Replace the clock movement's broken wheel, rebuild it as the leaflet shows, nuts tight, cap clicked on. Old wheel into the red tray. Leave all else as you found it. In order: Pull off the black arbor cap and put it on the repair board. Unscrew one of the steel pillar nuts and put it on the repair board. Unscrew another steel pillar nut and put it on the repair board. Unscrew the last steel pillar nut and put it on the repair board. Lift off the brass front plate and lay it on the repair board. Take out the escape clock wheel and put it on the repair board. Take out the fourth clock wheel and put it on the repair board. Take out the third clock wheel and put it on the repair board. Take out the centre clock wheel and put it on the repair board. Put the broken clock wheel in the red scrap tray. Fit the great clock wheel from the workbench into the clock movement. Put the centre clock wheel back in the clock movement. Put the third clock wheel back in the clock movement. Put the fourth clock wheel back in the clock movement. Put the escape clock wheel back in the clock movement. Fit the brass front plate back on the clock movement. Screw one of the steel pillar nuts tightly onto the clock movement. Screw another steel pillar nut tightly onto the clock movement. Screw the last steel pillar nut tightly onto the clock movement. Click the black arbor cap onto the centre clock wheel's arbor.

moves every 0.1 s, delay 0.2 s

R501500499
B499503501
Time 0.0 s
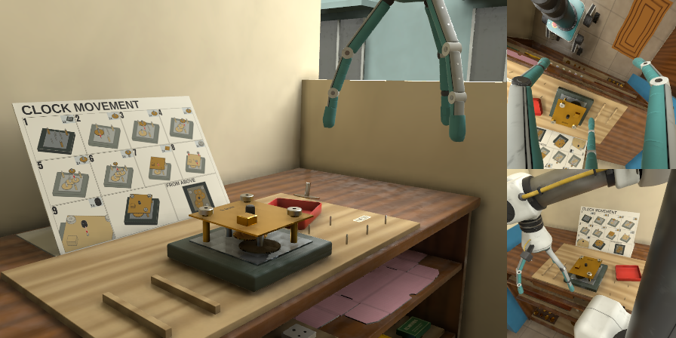C512 R547518391500600500425500433175t500404700i583548700m417548700e596427466

B496511503
B492523505
B487535507
B483545510
B480553512
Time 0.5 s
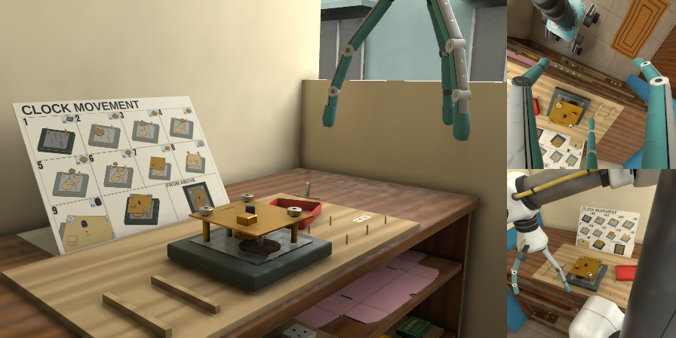C512 R544517383500600499426499432175t500404700i583548700m417548700e591428457

B478558514
B477562514
R501499500 B476563515
B476563515
B476561514
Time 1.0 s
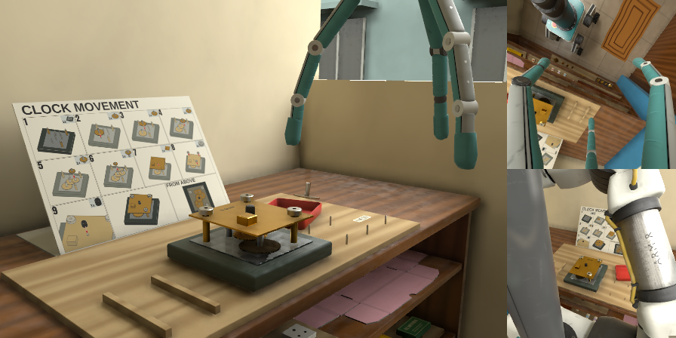C512 R530518348500600500430500429175t500404700i583548700m417548700e574428426

B478557513
B481550512
B485541510
B489531507
B493520505
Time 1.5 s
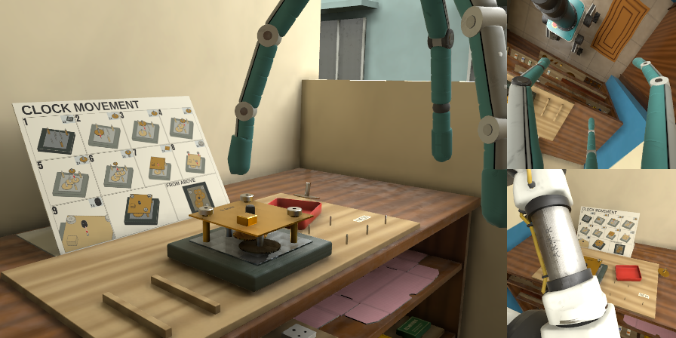C512 R519518317500600500433501426175t500404700i583548700m417548700e561427398

hold
hold
hold
R501500506500499500500t500505500i495497500m505497500 B500501500
R498503511500498500500t500511500i491495500m509495500
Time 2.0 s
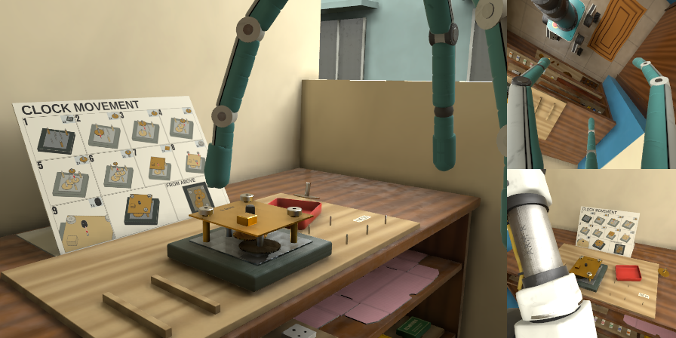C512 R519517313500600500434500425175t500404700i583548700m417548700e559426394

R495505523501496500500t500512500i490494500m510494500
R494505538500494500500t500511500i490495500m509495500
R493505554500491500500t500511500i490495500m510495500e503502548
R492507565500489500500t500511500i490495500m510495500e505504557
R491508571500488500500t500511500i491494500m509495500e508507560
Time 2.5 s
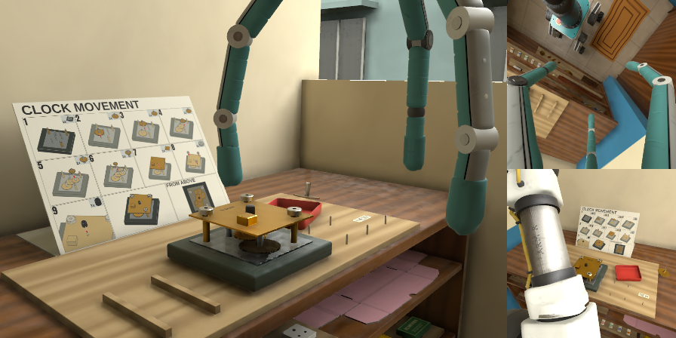C512 R516519323500600500438500421146t500421700i568540700m431540700e558428403

R491509573500488500500t500511500i491494500m509494500e509511562
R491509574501488500500t500511500i491494500m509494500e511514562
R491509574501488500500t500511500i490494500m509494500e513516560
R491509573501488500500t500511500i490494500m510494500e515517557
R491509573501489500500t500511500i490494500m510494500e517519556
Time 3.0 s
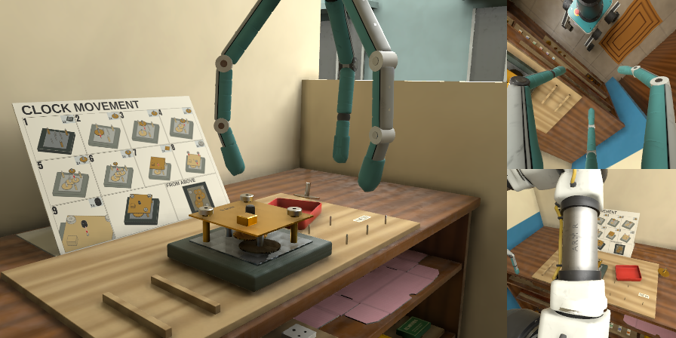C512 R512523353500600499453499412111t500439700i554531700m446531700e562432428

R490509574501489500500t500512500i490494500m510494500e519521554
R491509573501488500500t500512500i490494500m510494500e521522551
R490509573501488500500t500512500i490494500m510494500e522523548
R490509573501488500500t500512500i489494500m511494500e523524545
R490508572501488501500t500512500i489494500m511494500e523524541
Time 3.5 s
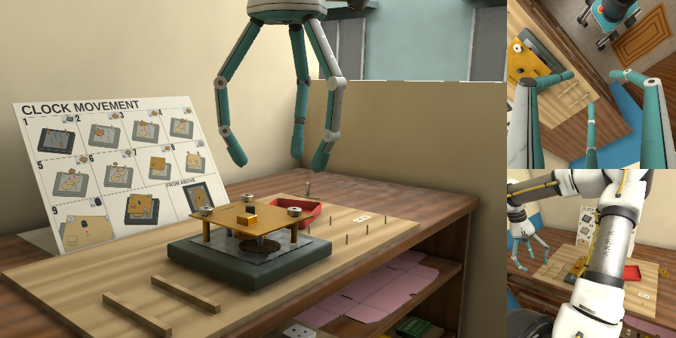C512 R508526383500600499468499405074t500458700i538522700m461522700e570440450

R490509570501489500500t500513500i489494500m511494500e522526538
R491510566501489500500t500511500i489494500m511494500e520525533
R491511562501490500500t500506500i495497500m505497500e518523528
R492513556501490500500t500503500i496498500m505497500e516521524
R493514551501491501500t500507498i492496498m508496498e513520520
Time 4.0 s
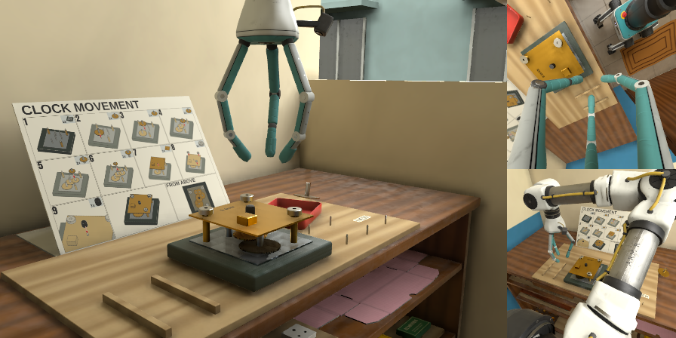C512 R504530412500600499484499401038t500476700i522513700m477513700e578450465

R493516545501492501500t500501500i498499500m502499500e512519518
R494517539501493500500
R495519533501494500500
R496520528501495500500
R497523521501495500500
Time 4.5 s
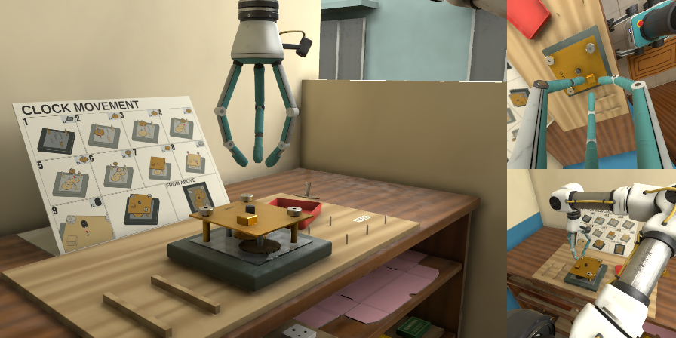C512 R501537431500600499495499400033t500477700i520512700m480512700e583458472

R498523516501495500500
R498521509500496500500
R499516504500497501500
R500510501
R500505499
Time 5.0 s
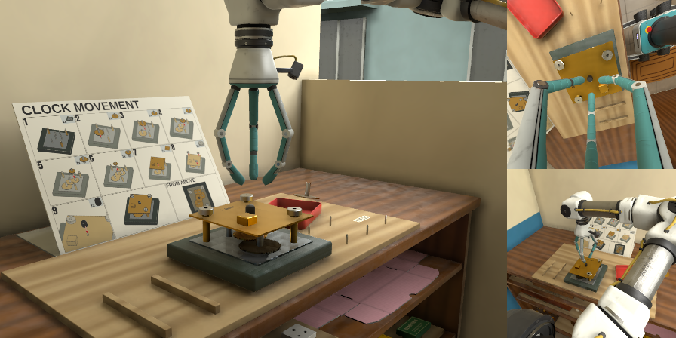C512 R500546438500600499501499400034t500477700i520512700m480512700e583464475

hold
hold
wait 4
R501498497
hold
hold
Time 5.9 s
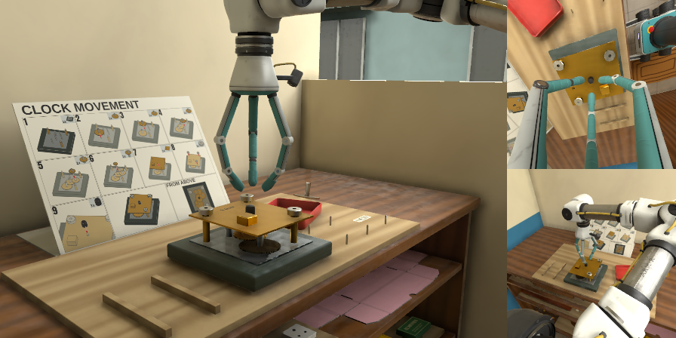C512 R500547438499600499502499400034t500477700i520512700m480512700e583465476

hold
hold
R499506499
R498512499e498503500
R497522499
R497527499
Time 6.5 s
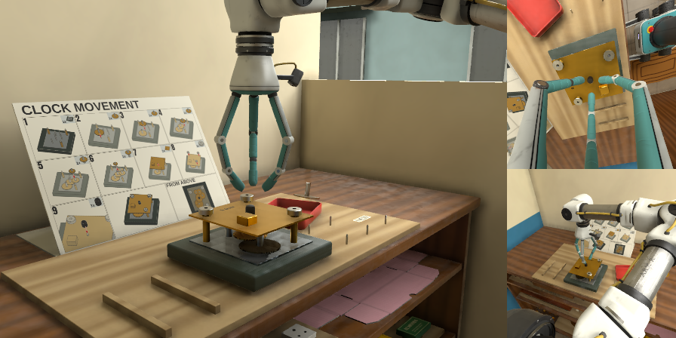C512 R500548438499600499502499400034t500477700i520512700m480512700e583465476

R497525499
R498520499
R499511499
hold
R500501499
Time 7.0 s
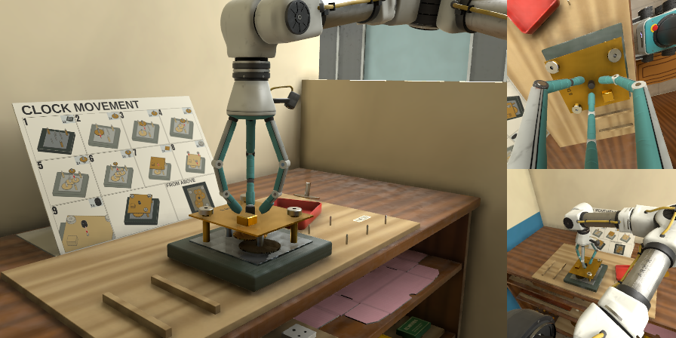C512 R498557438500600499502499400034t500477700i520512700m480512700e581469476

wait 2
Rt500506500i495497500m505497500
hold
Rt500506500m505497500
Rt500506500i495497500m505497500
Rt500506500i495497500m505497500
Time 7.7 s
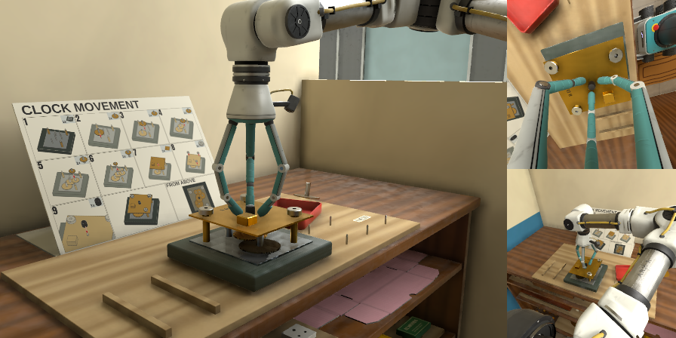C512 R498558438499600499502499400023t500483700i516509700m484509700e581469476

Rt500506500i495497500m505497500
Rt500501500i495497500m505497500
Rt500502499i498499499m502499499
Rt500509497i490494496m509494496
Rt500516494i483490492m517490492
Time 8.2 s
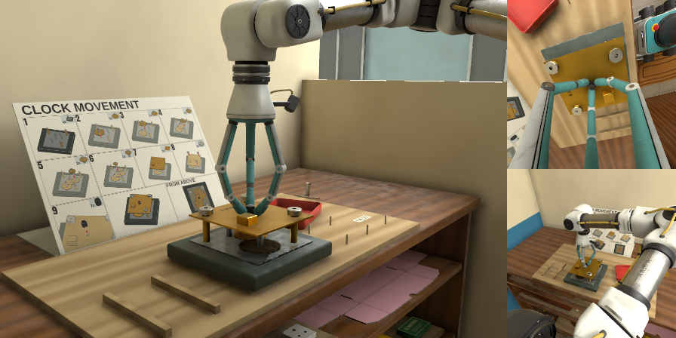C512 R498558438499600499502499400010t500489699i510506699m490506699e581469476

Rt500519493i478487490m522487490
Ri478487490
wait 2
R500498498i479488490
R500497498
R500495498
R500494498
R500493498
R500494499
R500495499
R500495499i478490491m522487490
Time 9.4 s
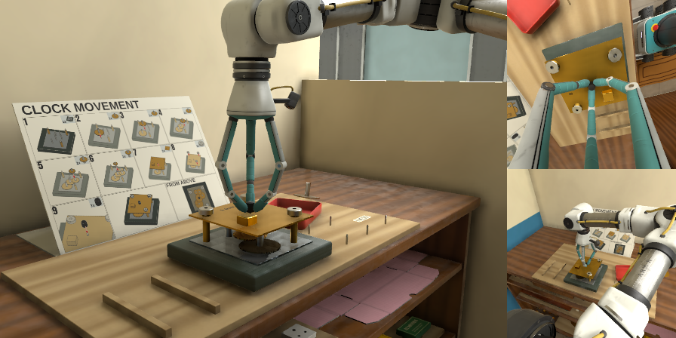C512 R498556438499600499502499400009t500490699i510505699m490506699e581469476

R500495498
R500496499
hold
hold
hold
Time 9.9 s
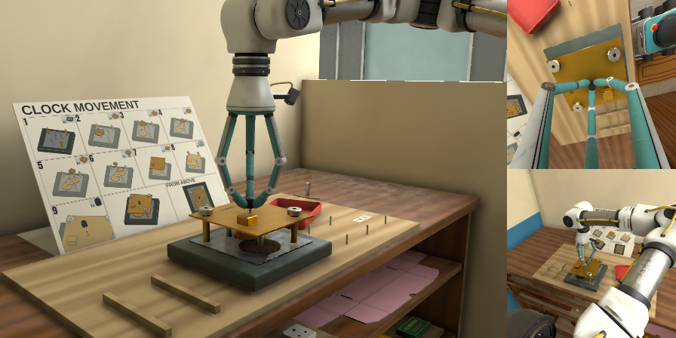C512 R498555438499600499502499400009t500490699i510505699m490507699e581468476

R500494499500501500500t500515494i479491491m520487490
R497488501500503500500t500513495i482493492m517488492
R490485508500510500500t500511496i484494494m515489493
R480486517500517500500t500509497i486494495m514490494e490494493
R468491528501527499500i487494495m514492494e481498489
R458495536501533499500t500508498i489494496e474501487
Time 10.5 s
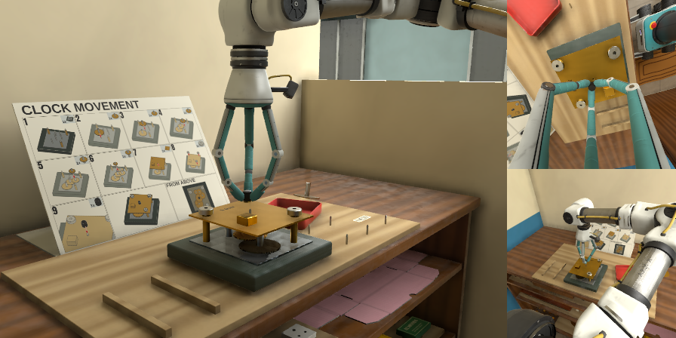C512 R496551440499600499493499400010t500490699i509507699m488506700e581467475

R456499538501535500500i489493496m514494495e471506484
R458501537500533500500t500507498i490492496e473508485
R464503533501529501500t500506498i492493496m512496496
R469506528501526501500t500505498m510496496
R474512523501523501500i493495497m509496497
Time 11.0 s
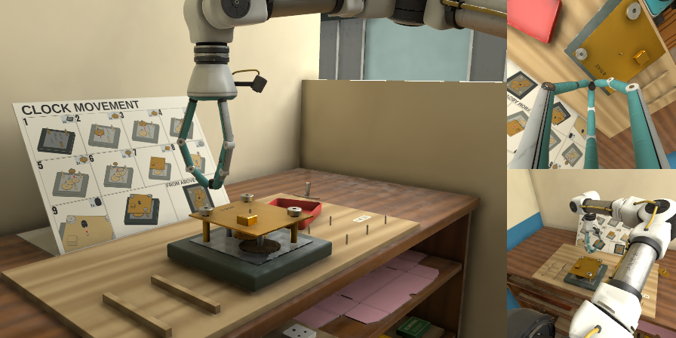C512 R479550455500600499450499413011t500489699i510507700m489506699e570468469

R478518519501521500500i492496497
R482524515501521500500
R486529512501521500500e485518492
R490535508501523501500e487518495
R494539505501524501500i491496497m510495496e491520498
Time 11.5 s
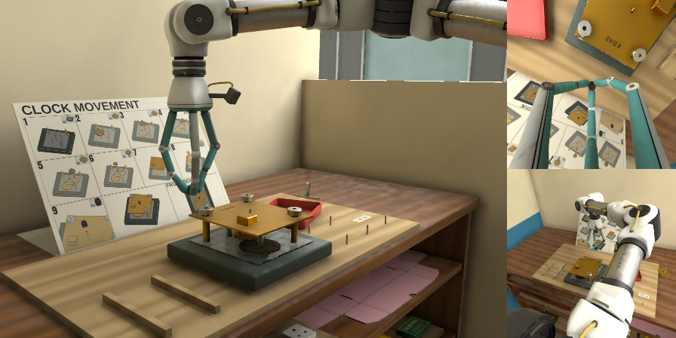C512 R470558463501600500426500433011t500489699i510506699m489507699e562474464

R497541501500523501500e493519499
R499539500500520501500
R500531499500513500500
R500522498
R500512499t500507498i490495496m511494496
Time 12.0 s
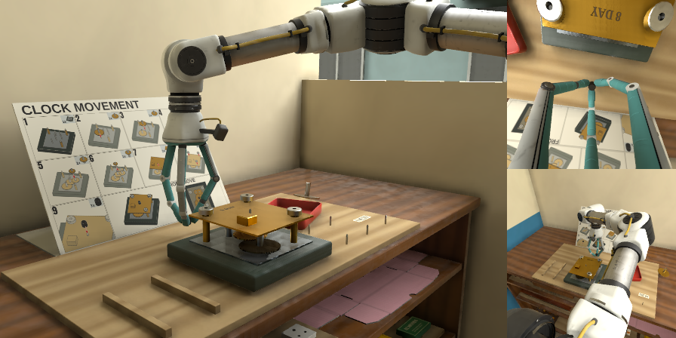C512 R468574465500600500409500458011t500489699i510506699m489506699e559481464

hold
hold
hold
Ri489495496
Rm512494496
R500499498500501500500t500504499i494497498m506497498
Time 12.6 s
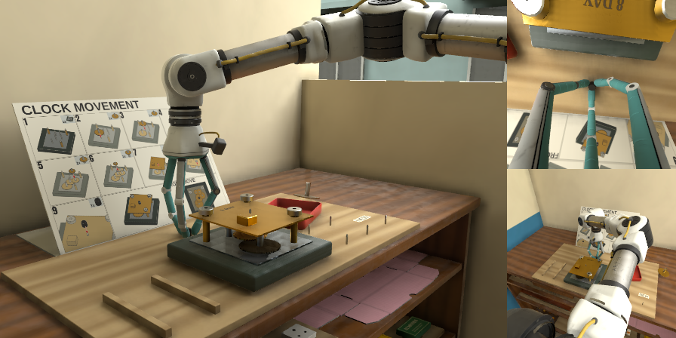C512 R468577465500600500409500459011t500489699i510506699m489506699e558483464

R500499498500502500500t500499500i500499500m500500501
R500499498500503500500i501500500m499500500
R500499499500504500500t500498500i502501500m499501500
Rt500498500m498501499
R501498499t500497500i502502500m498502500
R501494498t500492500i507504500m493504500
